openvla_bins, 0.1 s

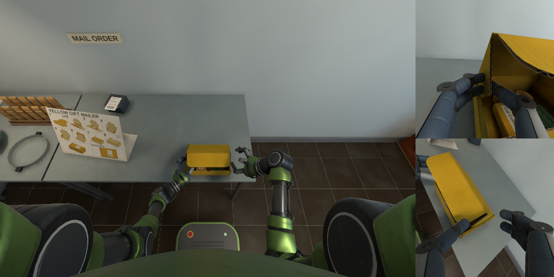R 136 92 868, -46 -26 85, 45 -89 -3, 51, tips 0 -35 145, 12 33 146, -12 33 147. L -114 112 992, 20 -82 54, 98 17 -10, 0, tips 0 8 143, 12 -6 144, -12 -7 144. Base. Head 0 60. Camera 1036, 0 -50 -87

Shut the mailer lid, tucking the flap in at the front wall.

117 126 129 123 145 114 104 128 128 128 128 128 128 128 128 128 128 128 128 128 128 128 0 128 128 128 128 128 128 128 128 128 128 128 128 128 128
